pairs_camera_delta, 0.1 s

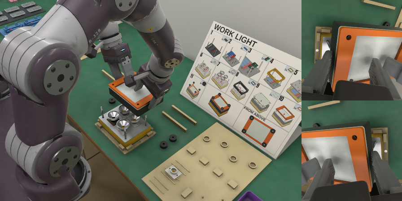R -16 -14 883, -27 47 84, 61 76 -23, 62. L -84 -65 940, 28 88 38, 61 14 -78, 63. Base. Camera 1543, 0 -74 -67

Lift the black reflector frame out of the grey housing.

R: position x=+28 y=-23 z=+24 rotation rx=+1.3 ry=-0.4 rz=+0.8 grip=-3 | L: position x=+36 y=-16 z=+18 rotation rx=-1.1 ry=+0.6 rz=-0.9 grip=-3 | base forward=+0 left=+0 turn_left=+0.0
